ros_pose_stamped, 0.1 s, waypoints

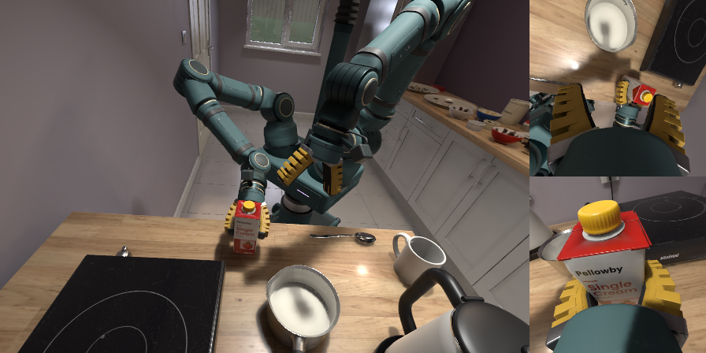R 533 160 83, 72 62 -31, 65 -76 0, 52. L 459 246 233, 34 1 -94, 78 -56 28, 76. Camera 807 422 511, -63 -52 -58, -69 72 10
right_pose: {position: {x: 0.5332, y: 0.1595, z: 0.0827}, orientation: {x: -0.759, y: -0.282, z: -0.550, w: 0.203}}
right_gripper: {position: 0.0524}
left_pose: {position: {x: 0.4588, y: 0.2455, z: 0.2328}, orientation: {x: 0.868, y: 0.464, z: 0.157, w: 0.076}}
left_gripper: {position: 0.0760}

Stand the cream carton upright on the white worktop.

right_pose: {position: {x: 0.6091, y: 0.0523, z: 0.0927}, orientation: {x: -0.757, y: -0.286, z: -0.550, w: 0.206}}
right_gripper: {position: 0.0431}
left_pose: {position: {x: 0.4285, y: 0.2831, z: 0.2648}, orientation: {x: 0.841, y: 0.451, z: 0.270, w: 0.129}}
left_gripper: {position: 0.0846}
